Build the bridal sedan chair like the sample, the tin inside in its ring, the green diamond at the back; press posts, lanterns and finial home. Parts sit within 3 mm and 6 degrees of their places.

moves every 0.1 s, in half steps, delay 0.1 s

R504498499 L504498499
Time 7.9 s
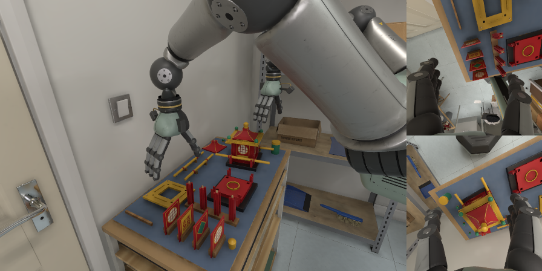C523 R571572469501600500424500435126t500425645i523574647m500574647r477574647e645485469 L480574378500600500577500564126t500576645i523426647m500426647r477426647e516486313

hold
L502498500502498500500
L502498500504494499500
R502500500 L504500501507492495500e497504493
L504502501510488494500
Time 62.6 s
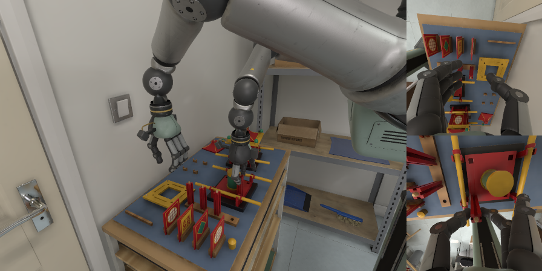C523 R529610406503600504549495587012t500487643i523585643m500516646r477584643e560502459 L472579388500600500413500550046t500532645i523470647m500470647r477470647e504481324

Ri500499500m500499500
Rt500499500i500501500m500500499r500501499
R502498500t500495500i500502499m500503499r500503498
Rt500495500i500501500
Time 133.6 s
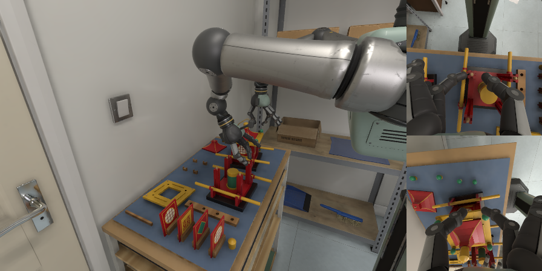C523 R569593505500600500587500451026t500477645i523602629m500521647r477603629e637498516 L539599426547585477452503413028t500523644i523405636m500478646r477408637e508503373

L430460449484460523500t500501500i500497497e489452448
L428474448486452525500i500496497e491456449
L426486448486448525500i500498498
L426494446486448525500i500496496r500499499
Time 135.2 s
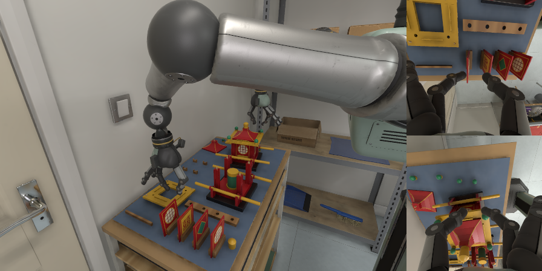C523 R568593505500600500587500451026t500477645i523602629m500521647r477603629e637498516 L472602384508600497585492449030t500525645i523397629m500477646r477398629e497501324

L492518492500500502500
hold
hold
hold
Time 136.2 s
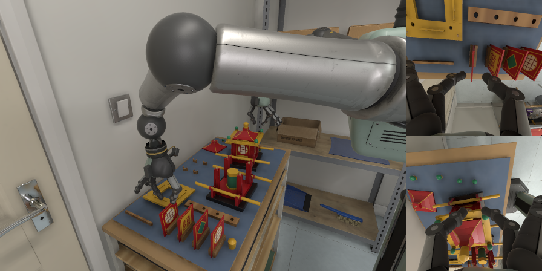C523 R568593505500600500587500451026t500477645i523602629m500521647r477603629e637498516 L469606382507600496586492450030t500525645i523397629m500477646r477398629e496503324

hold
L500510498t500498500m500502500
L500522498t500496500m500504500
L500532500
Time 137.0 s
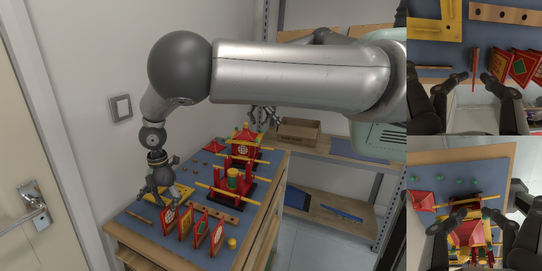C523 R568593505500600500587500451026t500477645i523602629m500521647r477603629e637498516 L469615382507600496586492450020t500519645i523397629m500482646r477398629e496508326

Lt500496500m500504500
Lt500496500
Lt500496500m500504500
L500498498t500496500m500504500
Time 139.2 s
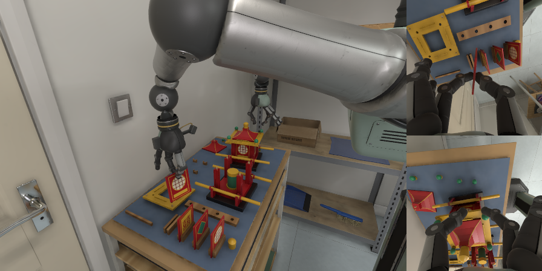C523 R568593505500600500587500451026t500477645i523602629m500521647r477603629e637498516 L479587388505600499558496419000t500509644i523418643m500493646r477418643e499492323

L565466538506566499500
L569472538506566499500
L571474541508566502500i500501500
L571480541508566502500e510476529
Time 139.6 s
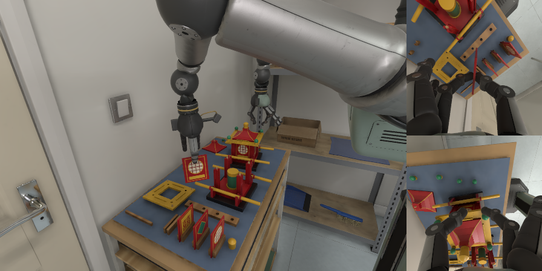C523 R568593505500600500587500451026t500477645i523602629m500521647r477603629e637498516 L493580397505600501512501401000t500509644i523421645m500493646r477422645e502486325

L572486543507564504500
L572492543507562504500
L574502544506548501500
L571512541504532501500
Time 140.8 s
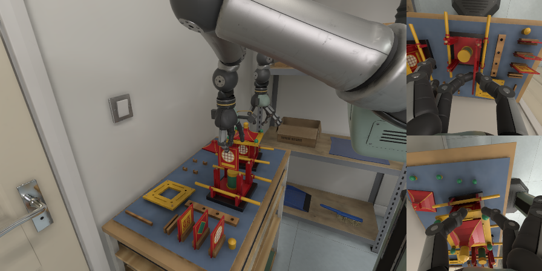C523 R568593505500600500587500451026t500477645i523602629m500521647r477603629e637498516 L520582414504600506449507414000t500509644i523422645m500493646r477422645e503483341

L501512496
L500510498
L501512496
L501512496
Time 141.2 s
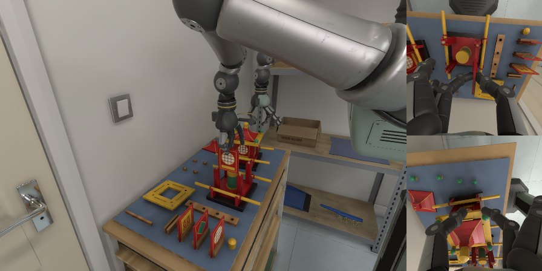C523 R569593505500600500587500451026t500477645i523602629m500521647r477603629e637498516 L520584414503600503449504414000t500509644i523422645m500493646r477422645e504483343

hold
hold
hold
L501514496
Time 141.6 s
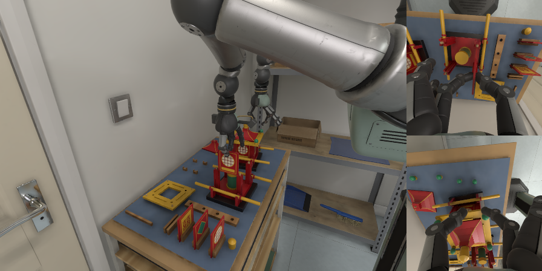C523 R568593505500600500587500451026t500477645i523602629m500521647r477603629e637498516 L520586414503600504449505414000t500509644i523422645m500493646r477422645e503484344

L501530496
L501546496
L498556498
L500560498e492534519
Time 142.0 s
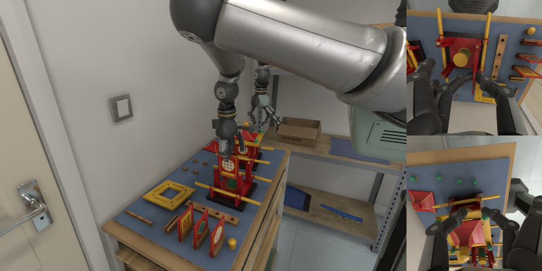C523 R569593505500600500587500451026t500477645i523602629m500521647r477603629e637498516 L520591413503600504449505414000t500509644i523422645m500493646r477422645e502488345

L501558496
L501544496502500502500
L501530496
L500520498
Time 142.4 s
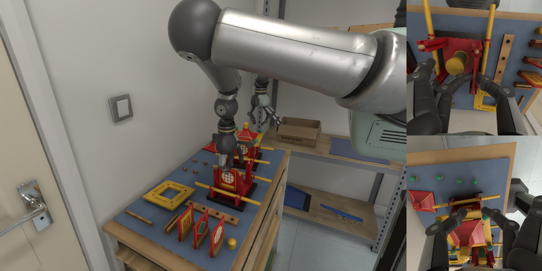C523 R568593505500600500587500451026t500477645i523602629m500521647r477603629e637498516 L520604413503600504449504414000t500509644i523422645m500493646r477422645e500495348

L500516498
hold
hold
Lt500486493m500522488
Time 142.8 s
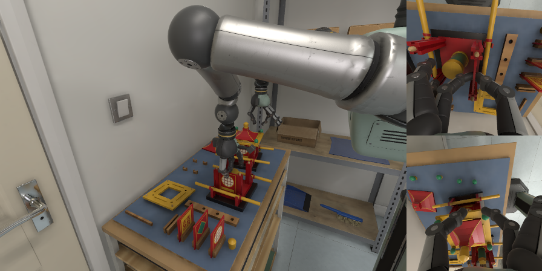C523 R569593505500600500587500451026t500477645i523602629m500521647r477603629e637498516 L520608414502600504449505414000t500508644i523422645m500493646r477422645e500498349

L500498498t500495498m500508497
Lt500501500m500500501
Lm500499500
hold
Lt500501500m500500499
Lt500503499i500498499m500497499r500498499
Lt500504499m500496499
Lm500497500
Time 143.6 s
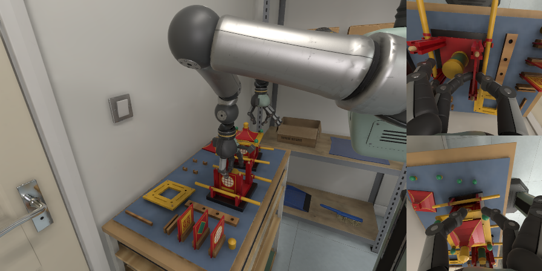C523 R568593505500600500587500451026t500477645i523602629m500521647r477603629e637498516 L520608414502600504449505414004t500511644i523422645m500490646r477422645e500497349

L503496497t500502501i500491495r500491495
L501482496t500505501i500484491m500495501r500486492
L499466494t500508501m500492501r500484490
L491448477500510500500t500510501i500489493m500490501r500487491
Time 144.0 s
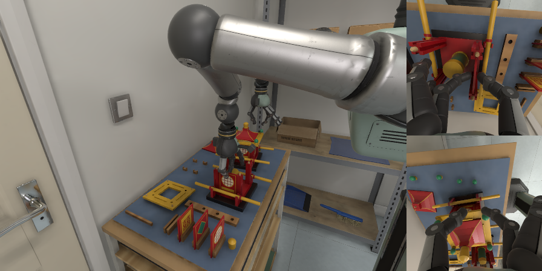C523 R568593505500600500587500451026t500477645i523602629m500521647r477603629e637498516 L520606414502600504449505414011t500515644i523414640m500487646r477414641e500497349

L481440459500524500500i500491494r500490492e505454450
L473450447500542502500i500492494
L471466438499558504500
L470480436499566504500r500498498
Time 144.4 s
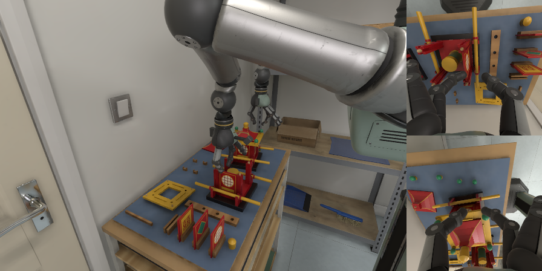C523 R569593505500600500587500451026t500477645i523602629m500521647r477603629e637498516 L516595406502600504434504425029t500524645i523400631m500477647r477400631e501488339

L467486437499568504500t500501500
L470494436499566504500
L470498436499568504500e500508438
L470504436499568506500e500518438
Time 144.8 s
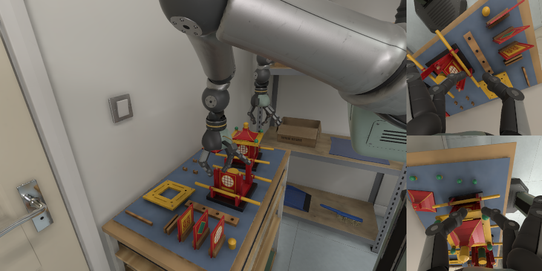C523 R568593505500600500587500451026t500477645i523602629m500521647r477603629e637498516 L509592393501600503406502466030t500525645i523398629m500477647r477398629e502485325

L468510433499568506500e498532436
L470516436497568503500e499532442
L471524440497566503500e501532451
L472536442497558503500e500542455
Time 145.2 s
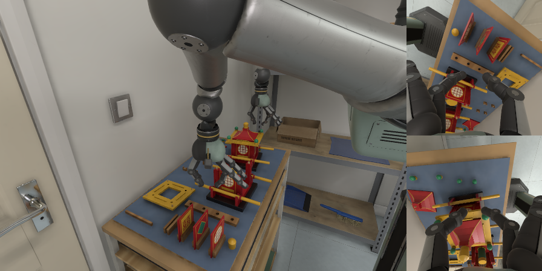C523 R568593505500600500587500451026t500477645i523602629m500521647r477603629e637498516 L502594379499600503401498516031t500525645i523398629m500477647r477398629e502490310

L475548447497546503500e499544459
L482546463500528502500e498540475
L492536482500510502500e494538488
L499522494500502502500e494526499
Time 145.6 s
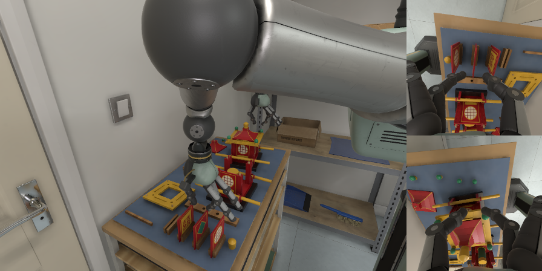C523 R568593505500600500587500451026t500477645i523602629m500521647r477603629e637498516 L496604369498600502413497549031t500525645i523398629m500477647r477398629e502499301

hold
hold
hold
L500508498t500498500m500502500
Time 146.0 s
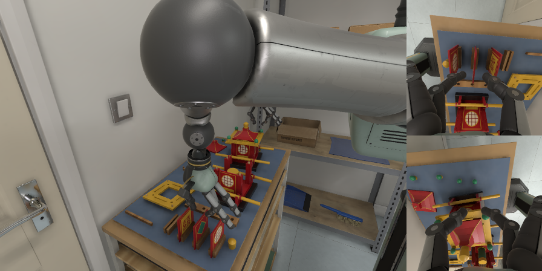C523 R568593505500600500587500451026t500477645i523602629m500521647r477603629e637498516 L496607368497600502413497549031t500525645i523398629m500477647r477398629e502503300

L500520498t500495500m500506500
L500530500t500494500
L500534500t500495500m500506500e493526513
L502530498500502500500t500494500m500506500e494530507
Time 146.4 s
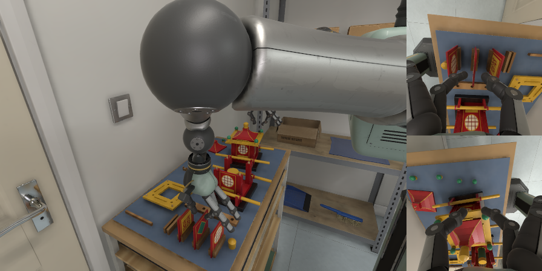C523 R568593505500600500587500451026t500477645i523602629m500521647r477603629e637498516 L495610368497600502413497549025t500523645i523398629m500480647r477398629e501505301

L502522498t500495500m500506500e496528501
Lt500495500m500506500
L500502498t500495500m500506500
Lt500495500m500506500
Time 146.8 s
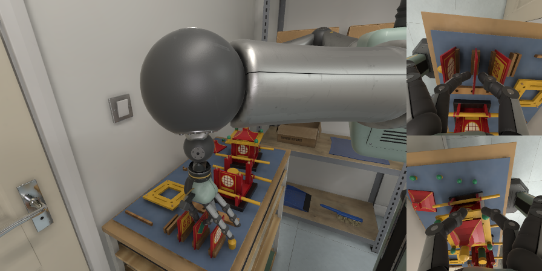C523 R568593505500600500587500451026t500477645i523602629m500521647r477603629e637498516 L495616368498600502414497550011t500516645i523398629m500488647r477398629e500510301

Lt500495500m500506500
Lt500495500m500505500
Lt500499499m500503498
Lt500492496i500501501m500514493r500502502
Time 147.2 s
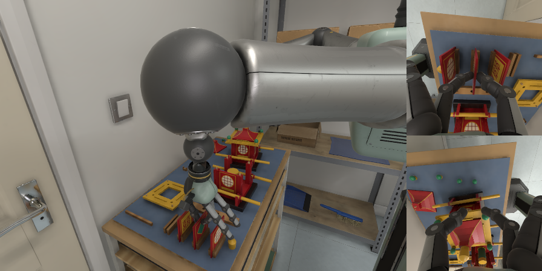C523 R568593505500600500587500451026t500477645i523602629m500521647r477603629e637498516 L495616368497600502414497550002t500512645i523398629m500493648r477398629e500510301

Lt500485492i500504504m500525485r500504504
Lt500480489i500508506m500530481r500506505
Li500507506r500506505
Li500506505r500506505
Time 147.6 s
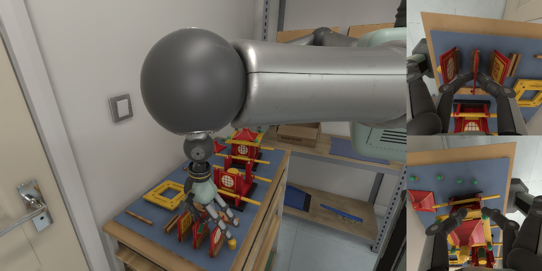C523 R568593505500600500587500451026t500477645i523602629m500521647r477603629e637498516 L495616368497600502414497550000t500510644i523402633m500495646r477401632e500510301

Li500507505r500506505
L502496498i500506504r500507505
L502482498
L502464500i500504503
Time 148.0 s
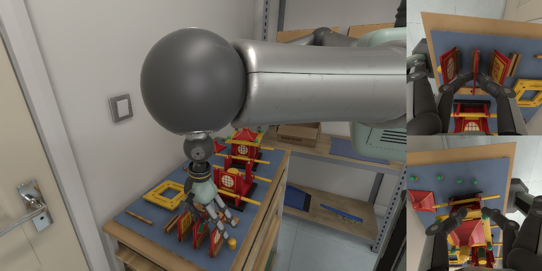C523 R568593505500600500587500451026t500477645i523602629m500521647r477603629e637498516 L495616368497600502414497550000t500510644i523410639m500495646r477408638e500510301

L505440505i500505503r500504502
L512420511i500504502r500504502
L526412529498500498500i500500499r500504502
L541418546i500501500r500505502e498440545
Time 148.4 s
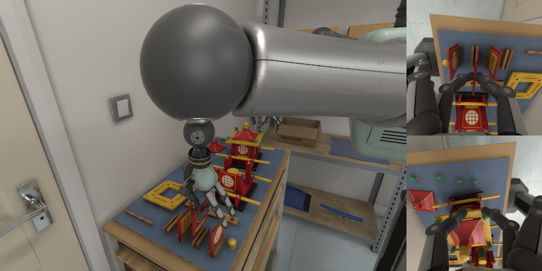C523 R568593505500600500587500451026t500477645i523602629m500521647r477603629e637498516 L496606369497600502414496550000t500510644i523414642m500495646r477413641e502504300

L550430561497500497500i500504502r500505502e497430567
L556438568497500495500i500506503r500505502e499440578
L559448573497500493500r500504502e503444583
L561456574497500493500e508446588
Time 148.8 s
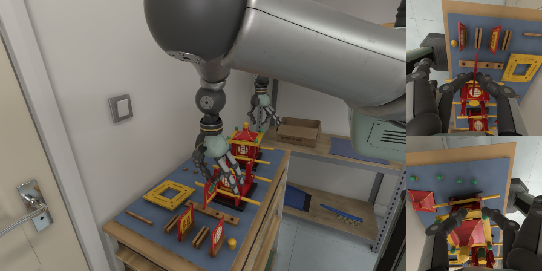C523 R568593505500600500587500451026t500477645i523602629m500521647r477603629e637498516 L506588382500600500414499550000t500510644i523418643m500495646r477420644e501491312

L565462576i500503501e510458591
L565468576499502496500e510474591
L566474579497502493500e511484593
L566482579e513490593
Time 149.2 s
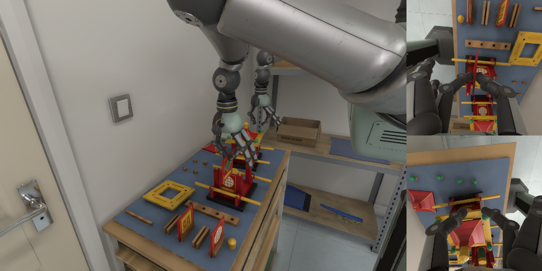C523 R568593505500600500587500451026t500477645i523602629m500521647r477603629e637498516 L520580398503600498414503551000t500510644i523422645m500495646r477422645e503482331

L563494574499500496500e514498589
L553506564
L534518539
L516522518
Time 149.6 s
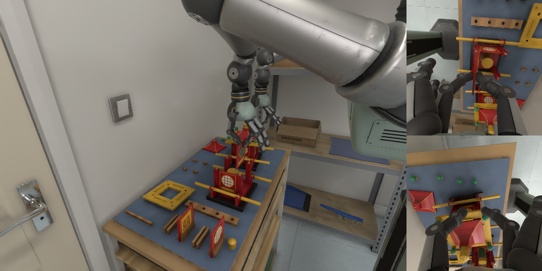C523 R569593505500600500587500451026t500477645i523602629m500521647r477603629e637498516 L533578415506600496414507551000t500510644i523423645m500494646r477422645e507480351

L505514503
hold
hold
L501498496
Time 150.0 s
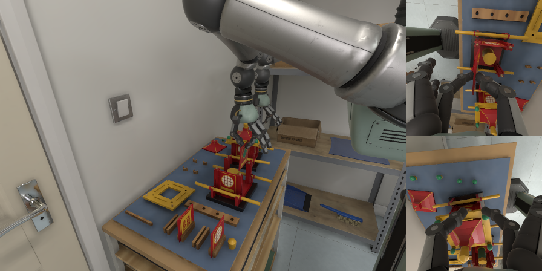C523 R568593505500600500587500451026t500477645i523602629m500521647r477603629e637498516 L535582418506600496414507551000t500510644i523423645m500494646r477422645e507483355

hold
hold
hold
L499498496
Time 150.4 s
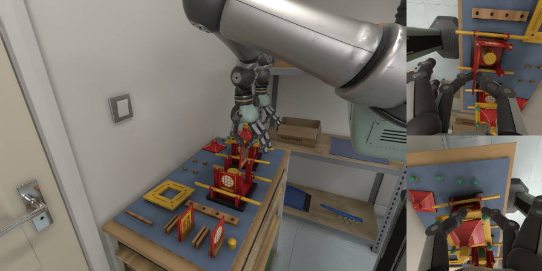C523 R569593505500600500587500451026t500477645i523602629m500521647r477603629e637498516 L535582418506600497414507551000t500510644i523423645m500494646r477422645e507483354

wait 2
L501500496
hold
L503498497498500498500
L503492497495500493500
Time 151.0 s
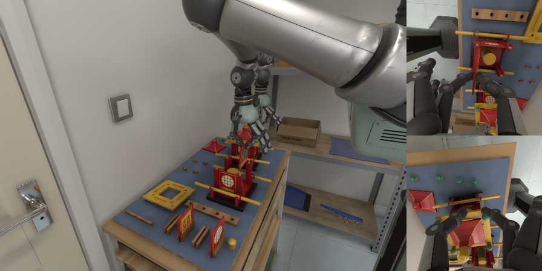C523 R568593505500600500587500451026t500477645i523602629m500521647r477603629e637498516 L535582417506600496414507551000t500510644i523423645m500494646r477422645e507483354

L503494497496500491500
L501502496497500493500
hold
hold
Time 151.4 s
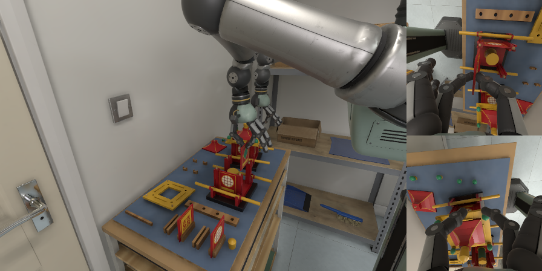C523 R568593505500600500587500451026t500477645i523602629m500521647r477603629e637498516 L535582417512599494415513550000t500510644i523423645m500494646r477422645e506484354

hold
L503506497
L503512497498500500500
L501512496
L501510496
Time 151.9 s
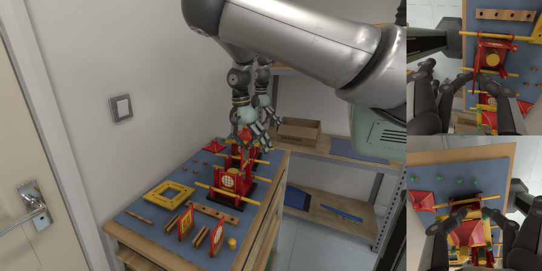C523 R569593505500600500587500451026t500477645i523602629m500521647r477603629e637498516 L536583417512599493415514550000t500510644i523423645m500494646r477422645e506485355

L501510496
L501510496
L500506498
L500502498
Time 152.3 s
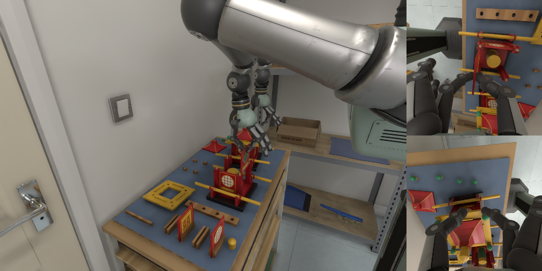C523 R568593505500600500587500451026t500477645i523602629m500521647r477603629e637498516 L536585417512599493415514550000t500510644i523423645m500494646r477422645e506486356

hold
hold
L501514496
L501530496
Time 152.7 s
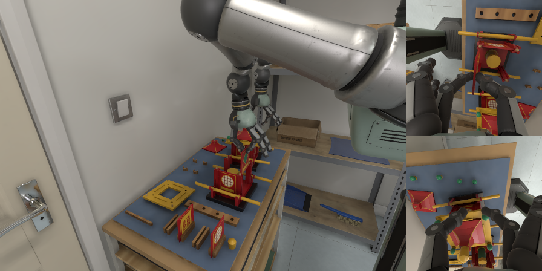C523 R568593505500600500587500451026t500477645i523602629m500521647r477603629e637498516 L536586417512599493415514550000t500510644i523423645m500494646r477422645e506486356

L501546496
L500556498
L501560496500502502500e497532520
L501556496e498528518
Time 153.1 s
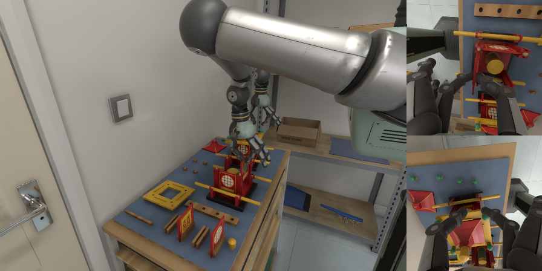C523 R568593505500600500587500451026t500477645i523602629m500521647r477603629e637498516 L536596417512599493415514550000t500510644i523423645m500494646r477422645e504492358

L501544496502500500500t500482491m500530481
L500530498
L499522496
L501516496
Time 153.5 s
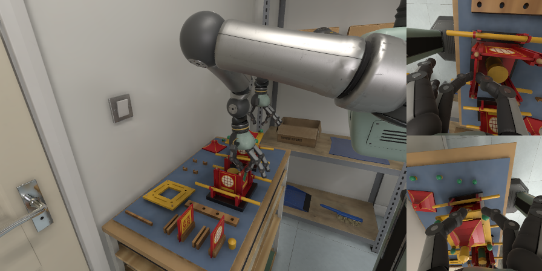C523 R569593505500600500587500451026t500477645i523602629m500521647r477603629e637498516 L536606417512599493415514551000t500510644i523423645m500495646r477422645e503498361

hold
hold
L500502498
hold
Lt500486494m500524487
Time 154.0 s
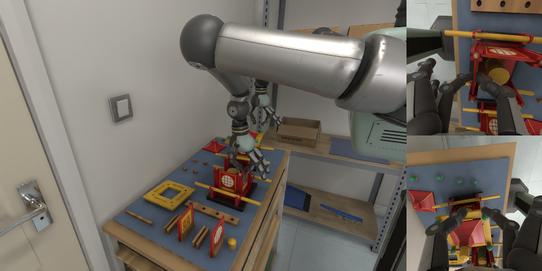C523 R569593505500600500587500451026t500477645i523602629m500521647r477603629e637498516 L536608417512599493415513551000t500510644i523423645m500494646r477422645e503499361

L503500497t500495498m500509496
L503498497t500501500m500500501
Lm500499500
Lt500501500
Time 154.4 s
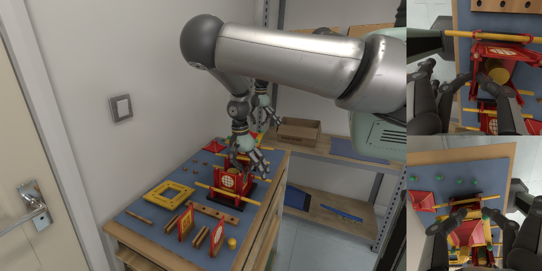C523 R568593505500600500587500451026t500477645i523602629m500521647r477603629e637498516 L536607417512599493415513551000t500511644i523423645m500493647r477422645e503499361

Lt500501500m500500499
Lt500503500m500498499
L501498496t500504500m500496499
hold
L501496496t500501500i500491495m500497500r500491495
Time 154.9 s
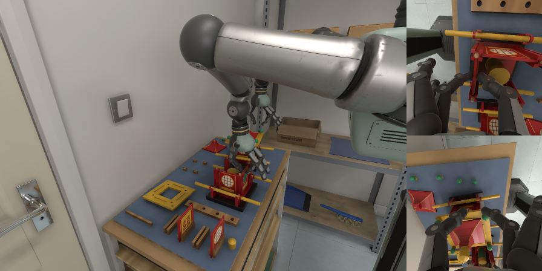C523 R569593505500600500587500451026t500477645i523602629m500521647r477603629e637498516 L536607417512599493415514551007t500514644i523423645m500490646r477422645e503499361

L501484496t500504500i500483491m500495500r500486492
L499468496t500508501i500483491m500492501r500486492
L491454477t500511501i500487492m500489501r500487492
L480446452502500502500i500491493r500490493
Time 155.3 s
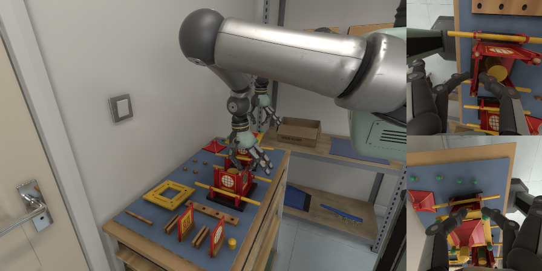C523 R568593505500600500587500451026t500477645i523602629m500521647r477603629e637498516 L535603416512599493415513551018t500519645i523406636m500484646r477409638e503497360

L467454429503500505500t500505500i500494495m500495500r500491493
L459470412503500507500i500496496r500494495e488472409
L455486403503498507500i500497497e490482401
L455496403505498507500i500497497r500498498e493494396
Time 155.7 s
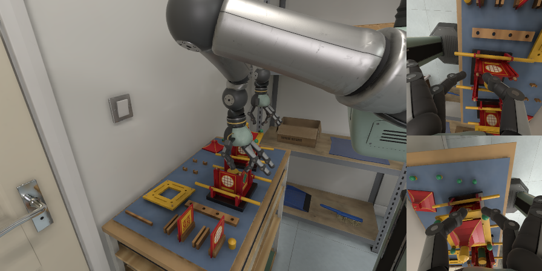C523 R568593505500600500587500451026t500477645i523602629m500521647r477603629e637498516 L529595403508600495415510551031t500525645i523400631m500477647r477400631e501490343

L454504405505500507500i500497498e498504395
L454510405504500509500e503512396
L455518403504498509500i500497497e508520393
L458522408505498507500i500498498e513526392
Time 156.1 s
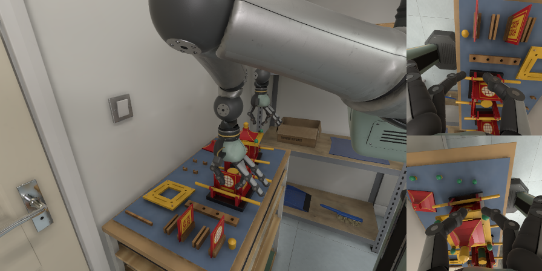C523 R568593505500600500587500451026t500477645i523602629m500521647r477603629e637498516 L517596380501600499414502550031t500525645i523399631m500477647r477398629e500490319

L460530415503500507500
L466536426501500504500e513554417
L477534449e509550445
L488530473500500502500
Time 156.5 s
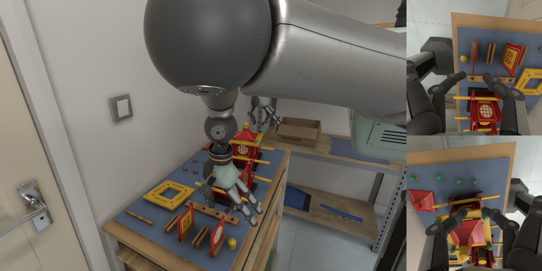C523 R568593505500600500587500451026t500477645i523602629m500521647r477603629e637498516 L508603363498600502413498550031t500526645i523397629m500477647r477398629e504499297

L496516489
hold
hold
hold
